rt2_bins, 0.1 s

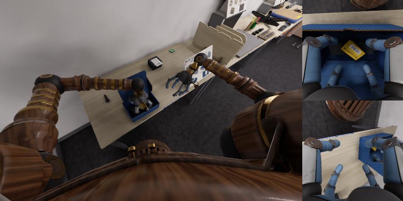R 545 -266 136, -23 53 -82, 41 81 41, 104, tips 0 -62 179, 61 0 178, 0 62 178, -62 0 179. L 494 21 71, 9 4 -100, -93 36 -7, 109, tips 0 64 178, 69 0 179, 0 -64 178, -66 0 179. Base. Camera 103 -11 810, 49 -7 -87, -15 -99 0

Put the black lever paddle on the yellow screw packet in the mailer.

0 128 128 128 128 128 128 119 128 128 128 128 128 128 128 128 128 128 128 128 117 123 141 131 122 128 113 128 128 128 128 128 128 128 128 128 128 128 128 128 128 128
